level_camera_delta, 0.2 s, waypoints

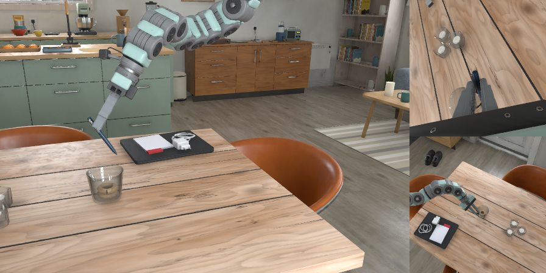R -282 298 942, -49 83 -28, -17 23 96, 13. Base. Camera 471, 0 33 94, 100 -1 0

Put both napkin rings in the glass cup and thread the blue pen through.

R504492448506477520497 B500500500
